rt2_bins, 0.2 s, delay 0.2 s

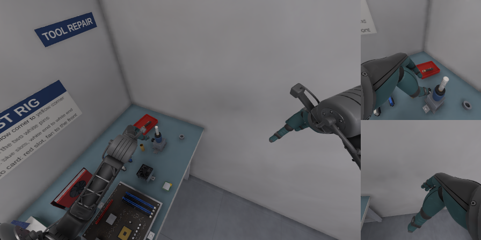R 638 -38 1162, -1 29 -96, 96 -26 -9, 96, tips 15 -12 123, 21 106 124, 4 106 125, -13 107 122. L 456 432 957, 59 -9 -80, -14 -99 0, 17, tips 15 -24 125, 15 -70 126, 7 -43 74, -10 -40 66. Base. Camera 223 47 1526, 54 40 -75, 60 -80 0

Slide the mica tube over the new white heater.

0 128 128 128 128 128 128 0 128 128 128 128 128 128 128 128 128 128 128 128 112 138 102 129 131 130 209 128 128 128 128 128 128 128 128 128 128 128 128 128 128 128
